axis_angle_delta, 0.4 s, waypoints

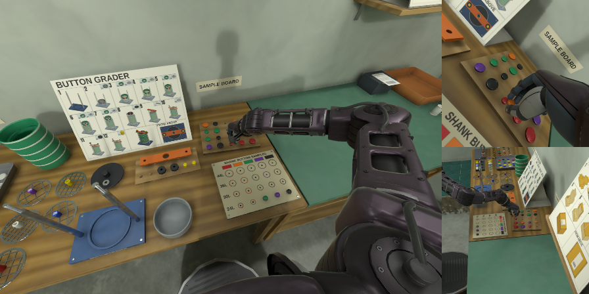R 538 -235 53, 1 -1 -100, 99 11 1, 9, tips 12 28 104, 20 49 106, 5 50 105, -8 35 49, -18 34 45. Base. Head -20 51. Camera 122 -29 582, 59 -21 -78, -34 -94 0

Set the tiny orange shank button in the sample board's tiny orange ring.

position: -10.2 1.2 -0.1; rotation: 0.01 0.03 1.00 17.2; gripper: 0.0; thumb: 0.1 0.7 -0.2; index: -0.1 -0.5 -0.1; middle: 0.0 -0.3 -0.1; ring: 0.0 0.1 -0.1; little: 0.0 0.0 0.0
head: 0.1 0.0
